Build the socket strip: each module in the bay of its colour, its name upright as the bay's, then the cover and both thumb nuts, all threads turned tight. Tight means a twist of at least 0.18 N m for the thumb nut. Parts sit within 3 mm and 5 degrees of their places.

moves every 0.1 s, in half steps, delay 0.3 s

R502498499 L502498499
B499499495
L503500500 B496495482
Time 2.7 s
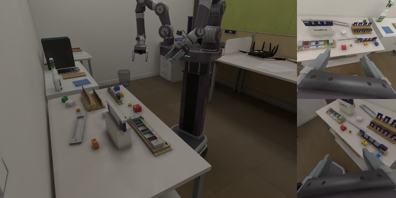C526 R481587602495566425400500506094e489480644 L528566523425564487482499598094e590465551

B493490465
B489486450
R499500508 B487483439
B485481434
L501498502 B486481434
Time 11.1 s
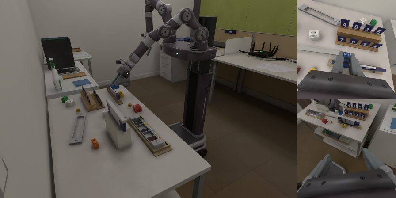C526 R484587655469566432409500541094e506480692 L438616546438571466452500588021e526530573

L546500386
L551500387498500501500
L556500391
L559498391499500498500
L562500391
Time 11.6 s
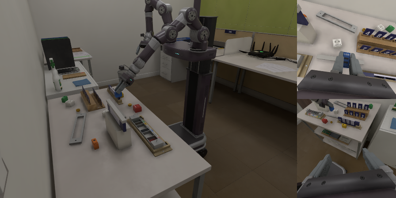C526 R484587655469566432409500541094e506480692 L448616514438571466452500588021e533532557

L564500395
L567502398498500501500
L569500398
L573500400500500500500
L575498401
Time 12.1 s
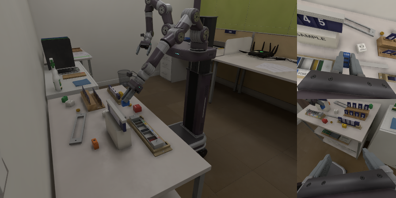C526 R484587655469566432409500541094e506480692 L463617485438571466452500588021e541534542

L574504404
L574510407
L564522420
L549534440497500500500
Re498500501 L526536466e509536472
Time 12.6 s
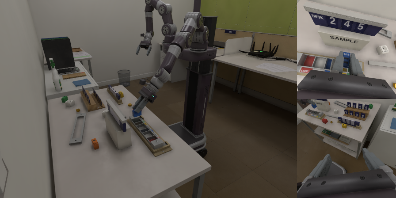C526 R484587655469566432409500541094e506480692 L482618458438571467453499588021e550538526

L510530490
L501514502
hold
L500496503
hold
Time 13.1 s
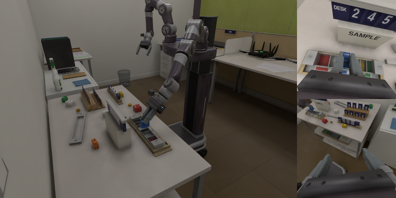C526 R484587655469566432409500541094e506480692 L491627446438571467453500588021e554547517

hold
hold
L500498503
L498498504
hold
hold
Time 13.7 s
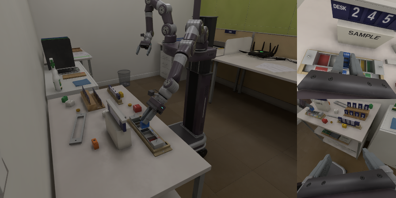C526 R484587655469566432409500541094e506480692 L490627446438571466453501588021e554547517

hold
L503504503
L504512505
L504520505
L503522503
L501520502500500500500
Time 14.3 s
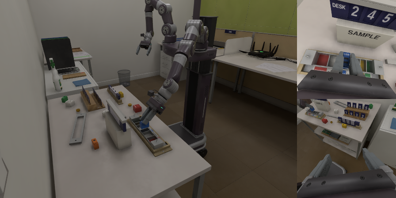C526 R484587655469566432409500541094e506480692 L490628447438571466453500588021e554548517

Re498500501 L501514502e497508493
L501510502
L501506502
L501504502
hold
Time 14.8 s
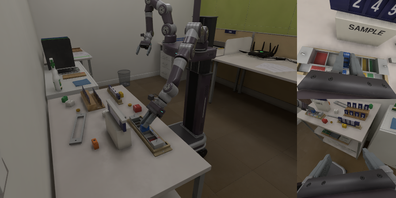C526 R484587655469566432409500541094e505480692 L490633447438571467453500588021e554552517

hold
hold
L501504502
L501510502
L501512502
L501512502500500500514
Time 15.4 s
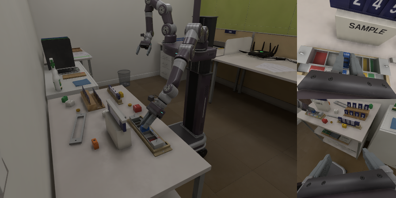C526 R484587655469566432409500541094e505480692 L490634447438571467453500588021e554553516

hold
hold
hold
hold
hold
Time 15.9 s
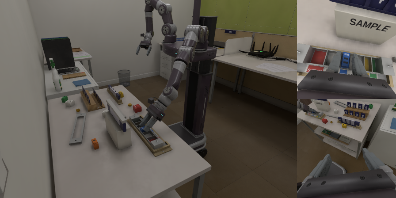C526 R484587655469566432409500541094e505480692 L490637447438571467453500588035e553556516

L503484500
L504468505
Re505498496 L512446521
L522434544
L538438572
L550452601
L556464614
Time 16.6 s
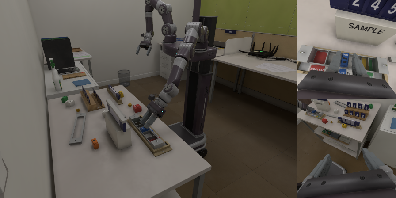C526 R484587654469566432409500541094e506480692 L491631449438571466453500588035e554549518

Re502500499 L556472614e536432571
L552480602
L545484587
L534490565
L521492542
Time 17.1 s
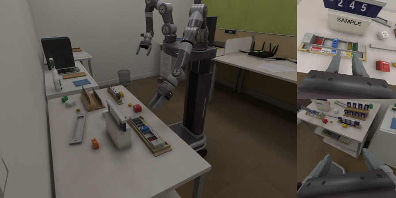C526 R484587655469566432409500541094e506480691 L504619474438570466452501588035e564529537

L509496521
hold
hold
hold
hold
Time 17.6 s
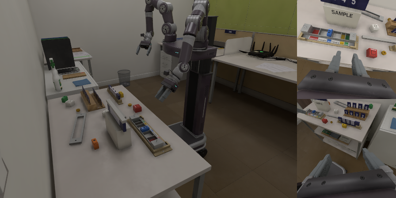C526 R484587655469566432409500541094e506480691 L512615488438571466453501588035e566517541

hold
B500500501
B501499506
B502497513
B503496520
B503495527
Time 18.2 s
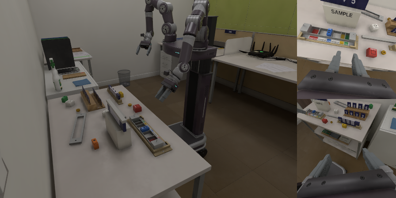C526 R484587655470566432409500541094e506480691 L512616488438571466453500588035e566517541

B504494533
B505492540
B507491546
B507490551
B508490556
